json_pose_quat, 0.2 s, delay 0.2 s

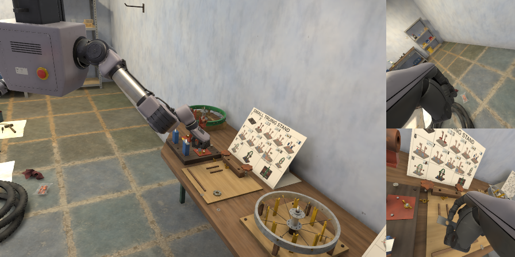R 303 -599 126, 4 9 -99, 6 -99 -9, 4, tips 15 31 109, 22 55 111, 5 45 63, -12 43 56, -28 40 51. L 440 420 282, 0 0 -100, -93 -37 0, 0, tips 21 -44 81, 20 -47 125, 5 -44 74, -11 -40 66, -27 -38 60. Base. Camera -1021 -801 871, 89 17 -42, 21 -98 6
{"right": {"position": [0.303, -0.599, 0.126], "rotation": [0.046, -0.998, -0.031, -0.022], "gripper": 0.004, "thumb": [0.015, 0.031, 0.109], "index": [0.022, 0.055, 0.111], "middle": [0.005, 0.045, 0.063], "ring": [-0.012, 0.043, 0.056], "little": [-0.028, 0.040, 0.051]}, "left": {"position": [0.440, 0.420, 0.282], "rotation": [0.001, -0.828, 0.560, -0.002], "gripper": 0.000, "thumb": [0.021, -0.044, 0.081], "index": [0.020, -0.047, 0.125], "middle": [0.005, -0.044, 0.074], "ring": [-0.011, -0.040, 0.066], "little": [-0.027, -0.038, 0.060]}, "base": [0.000, 0.000, 0.000]}

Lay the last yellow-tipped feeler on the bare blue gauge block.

{"right": {"position": [0.380, -0.534, 0.146], "rotation": [0.033, -0.993, -0.111, -0.019], "gripper": 0.000, "thumb": [0.017, 0.041, 0.104], "index": [0.022, 0.047, 0.107], "little": [-0.028, 0.041, 0.052]}, "left": {"index": [0.020, -0.048, 0.125], "middle": [0.005, -0.043, 0.075], "little": [-0.027, -0.037, 0.060]}}
